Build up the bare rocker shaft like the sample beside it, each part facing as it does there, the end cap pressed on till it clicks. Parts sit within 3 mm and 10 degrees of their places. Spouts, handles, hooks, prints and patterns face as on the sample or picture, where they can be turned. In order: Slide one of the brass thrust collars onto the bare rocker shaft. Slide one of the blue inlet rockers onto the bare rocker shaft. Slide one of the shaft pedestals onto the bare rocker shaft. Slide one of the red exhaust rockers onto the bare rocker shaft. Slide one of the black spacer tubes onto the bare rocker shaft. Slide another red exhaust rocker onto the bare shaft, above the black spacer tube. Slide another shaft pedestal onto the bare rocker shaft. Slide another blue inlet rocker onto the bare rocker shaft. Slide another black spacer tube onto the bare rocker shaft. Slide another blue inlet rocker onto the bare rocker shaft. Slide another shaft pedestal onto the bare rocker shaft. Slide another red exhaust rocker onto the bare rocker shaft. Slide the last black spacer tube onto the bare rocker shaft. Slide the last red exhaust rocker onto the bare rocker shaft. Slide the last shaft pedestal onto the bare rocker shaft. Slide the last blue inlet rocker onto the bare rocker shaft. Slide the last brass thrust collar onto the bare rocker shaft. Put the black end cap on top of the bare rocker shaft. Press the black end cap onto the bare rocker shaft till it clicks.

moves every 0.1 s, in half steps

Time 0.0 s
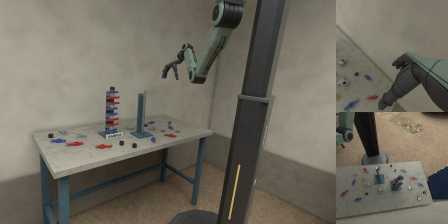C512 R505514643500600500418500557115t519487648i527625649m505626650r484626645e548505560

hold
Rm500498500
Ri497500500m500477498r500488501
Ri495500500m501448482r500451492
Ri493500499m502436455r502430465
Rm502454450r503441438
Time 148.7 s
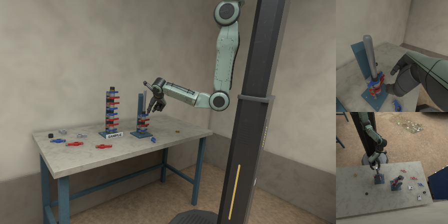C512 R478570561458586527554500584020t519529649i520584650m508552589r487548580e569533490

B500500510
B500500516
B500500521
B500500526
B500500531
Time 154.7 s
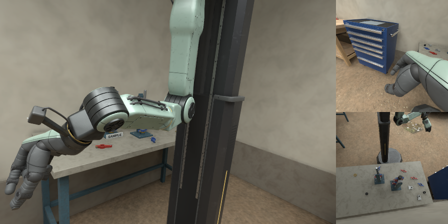C512 R426571335467587463426500567020t519529649i520584650m508552589r487548580e512533414

B500500490
B500500484
B500500479
R498502500 B500500474
B500500469
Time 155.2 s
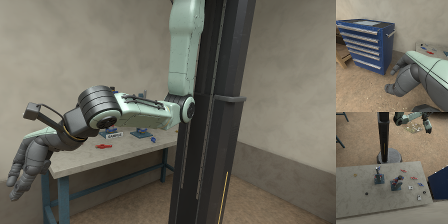C512 R420570342464587465430500572020t519529649i520584650m508552589r487548580e512533415

B500500465
B500500461
B500500456
B500500452
B500500449
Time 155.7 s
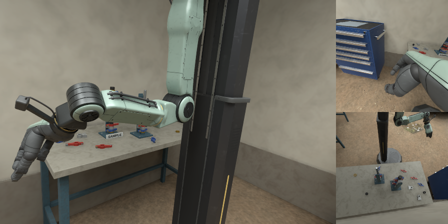C512 R410570358459587471441500581020t519529649i520584650m508552589r487548580e511533417

R500498502 B500500445
B500500442
B500500440
B500500437
B500500435
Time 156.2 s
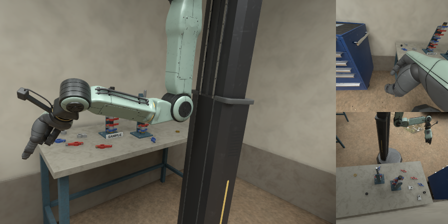C512 R398570387453587481463500593020t519529649i520584650m508552589r487548580e510533420

B500500434
B500500432
B500500431
B500500431
B500500431
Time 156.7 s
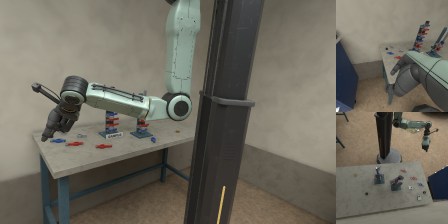C512 R393570421450587494488500599020t519529649i520584650m508552589r487548580e509533423

B500500431
B500500433
B500500434
B500500435
B500500437
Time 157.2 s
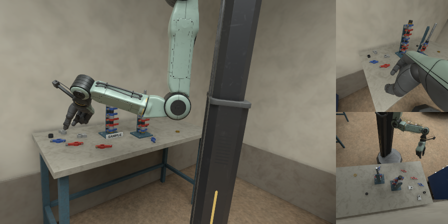C512 R397570455450587507514500599020t519529649i520584650m508552589r487548580e510533427

B500500439
B500500441
B500500445
B500500449
B500500452
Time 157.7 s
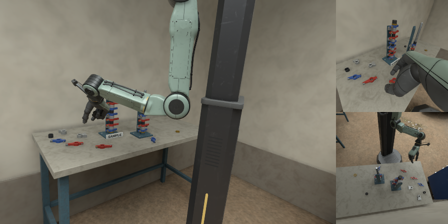C512 R406570480453587517534500594020t519529649i520584650m508552589r487548580e511533430

B500500455
B500500460
B500500464
B500500469
B500500474
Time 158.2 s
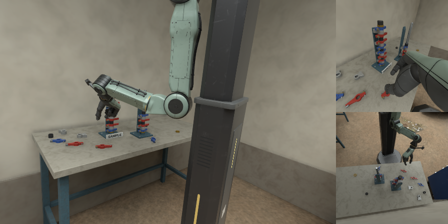C512 R418570499456586525549500587020t519529649i520584650m508552589r487548580e512533432

B500500479
R498500498 B500500484
B500500489
B500500495
hold
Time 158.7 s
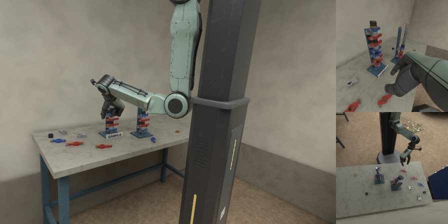C512 R422570505458586527554500584020t519529649i520584650m508552589r487548580e513533432

hold
R513506507500510500500t500499500
R525514514500520500500t500497500i500503500
R535522520500526500500
R544526523500532498500
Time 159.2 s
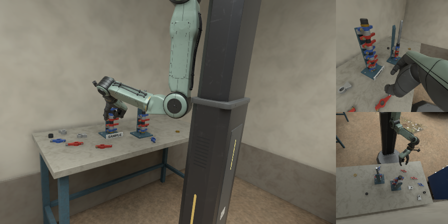C512 R427573507461586532564500577023t519526649i520586650m508552589r487548580e512533432

R548528525498536498500
R546528527498538500500
R546528527500538498500
R546528527500536498500
R548526529500536498500
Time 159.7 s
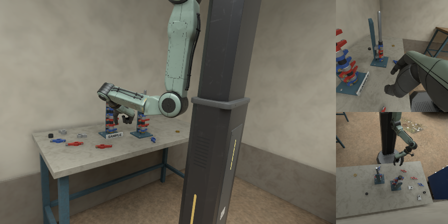C512 R439580514474587542585500553025t519526649i520587650m508553589r487548580e507533434

R548526527500536498500
R546528527498536500500
R546528527498536500500
R550526527500536498500
R548526527500536498500
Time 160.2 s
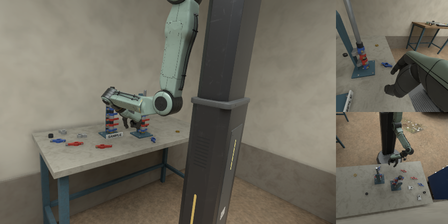C512 R455589523491587548598501517025t519526649i520587650m508553589r487548580e501533438

R550528527498538498500
R548528531498536500500
R550528531498536500500
R550528531500536500500
R550528533500536498500
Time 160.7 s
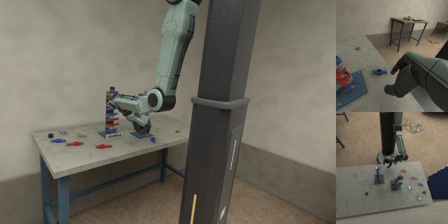C512 R470597531508588547598501482025t519526649i520587650m508553589r487548580e494532447

R548528533498534498500
R542526533498528500500
R536522532500522500500
R526516526500514500500
R513512519
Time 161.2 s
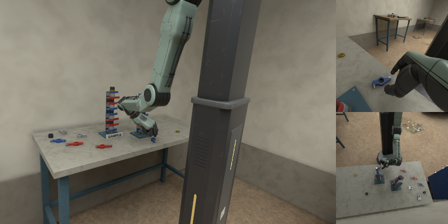C512 R481603539519588543591500460025t519526649i520587650m508553589r487548580e489529458

R507508514
R503504510
hold
hold
hold
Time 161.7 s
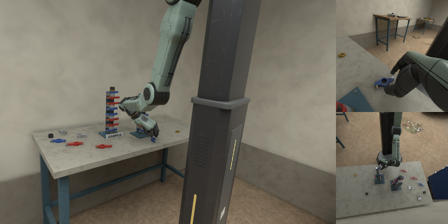C512 R482605541519588543591500459025t519526649i520587650m508553589r487548580e489529460

R507510514500502500500
R514522527
R514530527500502500500
R509532519
R505526510
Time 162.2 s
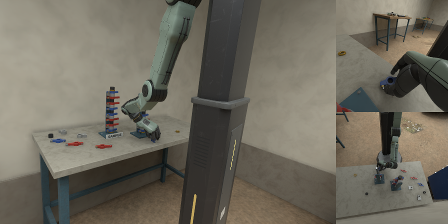C512 R485612547520588542590500457025t519526649i520587650m508553589r487548580e486526467

R500520502
R500510500
hold
hold
Rt500503500i500497500
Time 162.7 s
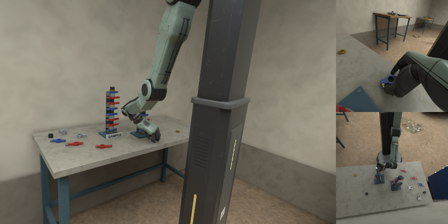C512 R485614547520588543591500457024t520526649i520587650m508553589r487548580e485525468

Rt500506500i500493500
hold
Rt500506500i501493500
Rt499505500i501493500
Rt499505500i500496500
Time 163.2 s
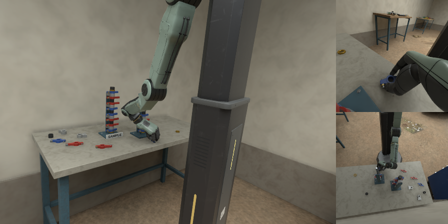C512 R485614547520588543590500457015t520532649i521579651m508552589r487548580e485525468

Rt500507498i501492498m500500499r500500499
Rt500514496i502485495m500500496r500500496
R500502498t501520494i503480493
R500494498m500500496r500500496
R500486498t501521494i503481494m500500496r500500497
